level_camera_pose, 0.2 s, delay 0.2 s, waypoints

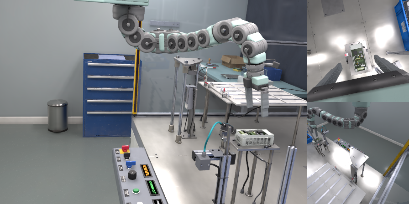R 444 370 1249, 21 98 4, 20 0 -98, 110. Base. Camera 1607, 2 28 96, 100 -7 0
R611593562521598504520500402110 B500500500

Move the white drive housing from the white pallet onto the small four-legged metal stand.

R611592562521598504520500402110
